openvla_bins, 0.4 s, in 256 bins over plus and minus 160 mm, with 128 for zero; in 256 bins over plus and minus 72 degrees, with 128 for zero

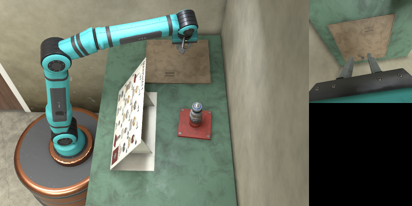R 135 -267 1605, 2 27 96, -100 6 1, 41. Base. Camera 1399, -4 -56 -83

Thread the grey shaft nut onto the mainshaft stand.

128 117 150 121 114 104 88 128 128 128
